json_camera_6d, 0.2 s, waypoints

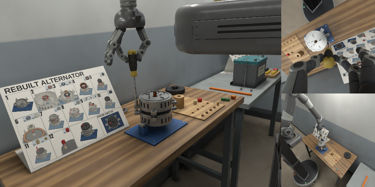R -31 -142 820, 7 95 32, -95 15 -25, 25, tips 0 -24 175, 30 95 176, 0 24 178, -30 95 176. Base. Camera 433, -7 -95 -31
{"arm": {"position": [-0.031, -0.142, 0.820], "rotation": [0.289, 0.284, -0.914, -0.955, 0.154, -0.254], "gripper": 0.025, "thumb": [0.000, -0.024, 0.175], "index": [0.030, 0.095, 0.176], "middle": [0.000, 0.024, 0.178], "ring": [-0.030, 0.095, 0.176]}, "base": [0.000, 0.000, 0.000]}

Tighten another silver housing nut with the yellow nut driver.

{"arm": {"position": [-0.030, -0.143, 0.820], "rotation": [-0.525, 0.302, -0.796, -0.848, -0.110, 0.518], "gripper": 0.010, "thumb": [0.000, 0.006, 0.161], "index": [0.030, 0.095, 0.176], "middle": [0.000, -0.021, 0.154], "ring": [-0.030, 0.094, 0.177]}, "base": [0.000, 0.000, 0.000]}
